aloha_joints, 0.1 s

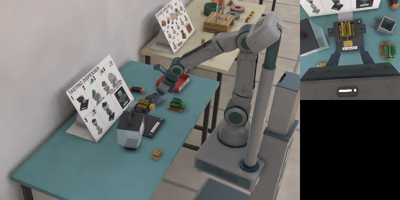R joints -11 -5 4 134 -8 26 -164, 445 90 961, 43 5 -90, 10 -99 0, 55. Torso joints 418. Base. Camera -384 1509 2092, 43 -70 -57, -85 -53 0
[-0.194, -0.092, 0.072, 2.335, -0.144, 0.458, -2.859, 0.50, 0.418, 0.000, 0.000, 0.000]

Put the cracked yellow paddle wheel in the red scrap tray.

[-0.199, -0.045, 0.077, 2.351, -0.144, 0.397, -2.860, 0.50, 0.419, 0.000, 0.000, 0.000]
